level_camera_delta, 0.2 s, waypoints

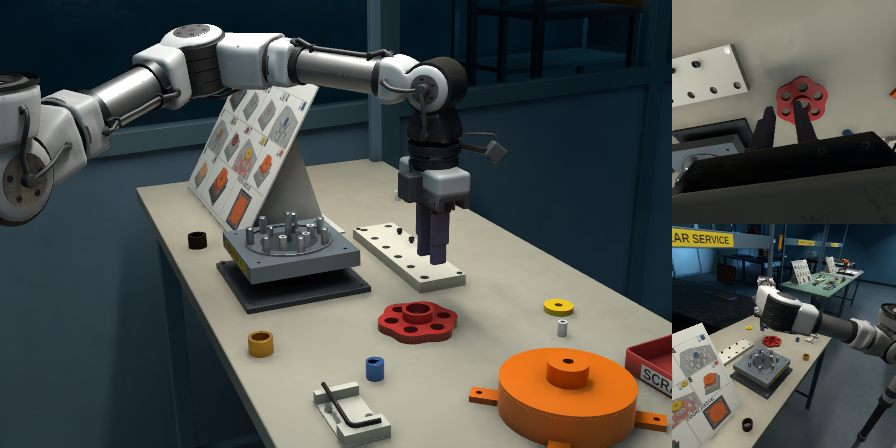R 118 397 1019, -1 100 0, 38 0 -92, 26. Base. Camera 490, -1 33 94, 100 3 0

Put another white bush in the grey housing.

R553512477500505499500 B500500500
